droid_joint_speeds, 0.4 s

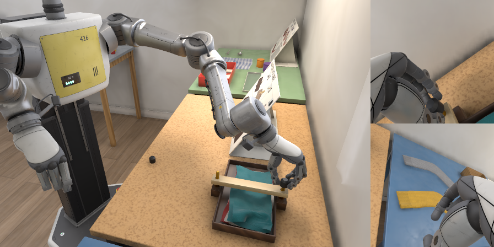R joints 66 93 -64 134 -122 68 -103, 486 -323 203, 3 -1 -100, 98 -17 3, 14, tips 16 30 122, 18 72 124, 7 47 80, -11 43 71. L joints 83 25 -99 57 56 -55 89, 875 112 91, 6 1 -100, -94 -33 -6, 19, tips 15 -31 134, 26 -65 136, 7 -67 135, -11 -61 131. Torso joints 720. Base. Camera 1002 -511 627, -53 68 -50, 80 60 -3

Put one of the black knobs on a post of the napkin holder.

[-0.01, 0.00, 0.00, 0.00, -0.01, 0.00, 0.01, 0.87, 0.000, 0.000, 0.000, 0.000, 0.000, 0.000, 0.000, 0.000, 0.000, 0.000, 0.000, 0.000, 0.07, 0.05, -0.03, 0.09, 0.05, -0.02, 0.02, 0.71, -0.003, 0.011, 0.001, -0.002, -0.022, 0.001, 0.000, -0.019, 0.000, 0.000, -0.026, 0.000, 0.004, 0.000, 0.000, 0.000]
